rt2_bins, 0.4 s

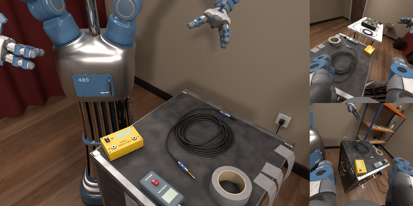R 462 -76 349, -12 92 -37, 92 24 30, 115, tips 0 -72 116, 15 70 117, -15 70 117. L 240 487 325, 78 -49 -38, -39 -87 32, 115, tips 0 72 116, 15 -71 117, -15 -71 117. Camera 1083 259 656, -79 2 -62, 3 100 0

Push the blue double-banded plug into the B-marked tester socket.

0 128 128 128 128 128 128 102 128 160 134 127 109 134 128 109 134 128 128 128 128 128 128 0 128 128 128 128 128 128 128 128 128
